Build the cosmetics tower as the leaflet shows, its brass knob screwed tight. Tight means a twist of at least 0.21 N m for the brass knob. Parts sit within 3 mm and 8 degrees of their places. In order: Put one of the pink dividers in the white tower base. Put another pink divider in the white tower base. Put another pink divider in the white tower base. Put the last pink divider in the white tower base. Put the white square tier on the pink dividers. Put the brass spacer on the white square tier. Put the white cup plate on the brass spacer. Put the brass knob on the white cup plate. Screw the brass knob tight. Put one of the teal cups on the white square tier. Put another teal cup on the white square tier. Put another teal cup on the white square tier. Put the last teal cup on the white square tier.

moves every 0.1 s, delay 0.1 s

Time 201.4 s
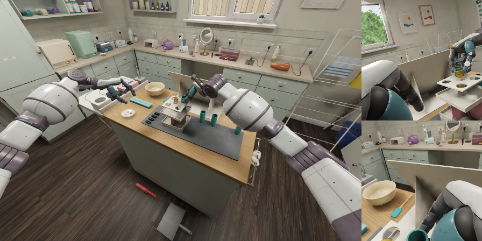C543 R509614422440578515523499597015t521533653i523582655m508555579e613604308 L424611418556583495432543441027t521475653i523409655m508446593e365588298 E500543

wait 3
Rt501506499i501495499
Rt499500500i500499500
Rt500499500i500501500
hold
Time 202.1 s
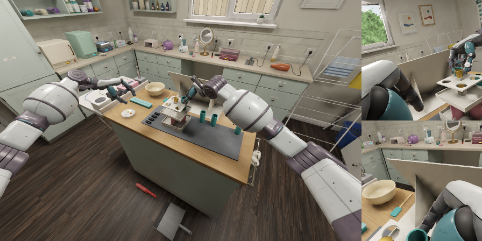C543 R509615422440578515523499597018t521531654i523583655m508555579e613604307 L424611418556583495432543441027t521475653i523409655m508446593e365589298 E500543

Rt500499500i500501500
Rt500499500i500501500
Rt500495500i499505500m500500501
Rt500492500i499508500m500499507
Rt500492500i499508500m500500507
Rm500500507
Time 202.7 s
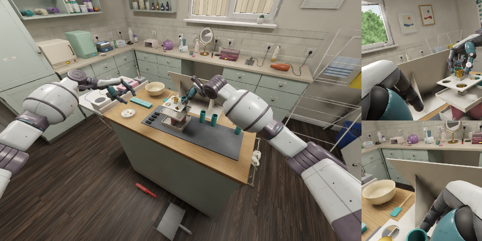C543 R509615422440578515523499597027t521525653i522590655m508554583e613605307 L424611418556583495432543441027t521475653i523409655m508446593e365589298 E500543

Rm500500507
Ri500501500m500500506
Rm500500504
Rm500500502
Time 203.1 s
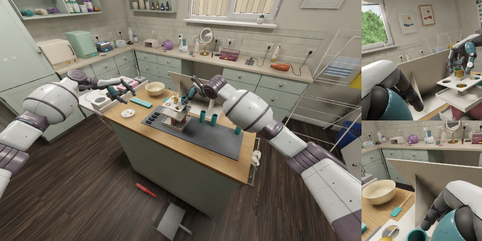C543 R509615422440578515523499597032t521522653i522594655m508554591e613605307 L424611418556583495432543441027t521475653i523409655m508446593e365589298 E500543

hold
R500499500m500500501
hold
R500499500
R500494500
R500486500
